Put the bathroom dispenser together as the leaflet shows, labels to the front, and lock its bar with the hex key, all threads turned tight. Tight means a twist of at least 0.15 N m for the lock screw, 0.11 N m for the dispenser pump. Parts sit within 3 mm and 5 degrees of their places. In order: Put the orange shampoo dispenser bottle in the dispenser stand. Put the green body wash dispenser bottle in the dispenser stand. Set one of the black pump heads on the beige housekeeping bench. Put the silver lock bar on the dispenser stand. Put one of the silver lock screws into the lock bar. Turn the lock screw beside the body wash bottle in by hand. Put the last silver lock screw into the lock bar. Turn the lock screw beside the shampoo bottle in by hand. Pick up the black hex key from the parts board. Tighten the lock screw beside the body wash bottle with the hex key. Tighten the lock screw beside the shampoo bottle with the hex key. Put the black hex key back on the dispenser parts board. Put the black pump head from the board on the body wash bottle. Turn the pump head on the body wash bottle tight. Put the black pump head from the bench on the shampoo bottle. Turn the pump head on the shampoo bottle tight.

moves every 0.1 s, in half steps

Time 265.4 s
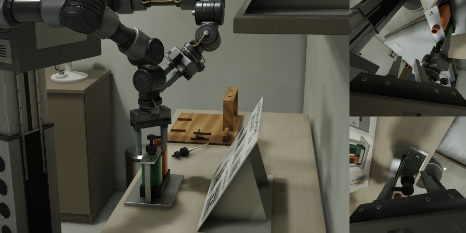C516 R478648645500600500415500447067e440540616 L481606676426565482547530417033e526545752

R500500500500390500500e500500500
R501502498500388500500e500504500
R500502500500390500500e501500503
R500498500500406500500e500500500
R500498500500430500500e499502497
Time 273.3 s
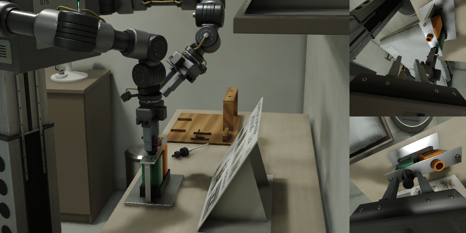C516 R479643646502600500530499595048e435554608 L485613681434572479552524418033e527546756

R504436501498500482500 L546576569495490465500
R506434500497500473500 L548584576497488459500
R507444498497500465500 L546590580500488458500
R509456499495500465500 L544588581502490458500
R507472498497500471500 L541588584506490460500
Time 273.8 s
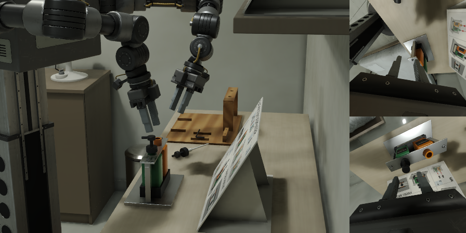C516 R480629646527596497530495595048e430545600 L497635700464590473564502423033e526550775

R506484500498500480500 L537588587508490458500
L530588589512490460500
L525588587514492460500e491530525
L520590589518492460500
L516586586520492462500
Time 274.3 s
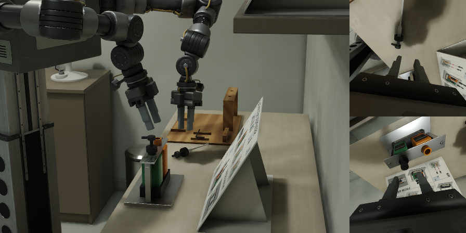C516 R481628646533594497529493595048e428545599 L504658723499599483568488427033e524559785

L511576578520492467500
L507564566517494474500
L503544546513494481500
L502524524508496488500
L501510509
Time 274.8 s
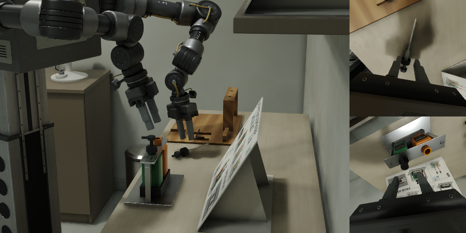C516 R481628646533594497529493595048e428545599 L505670735517598494569484429033e523568784

hold
L500500500
hold
hold
L500504500
L503508499
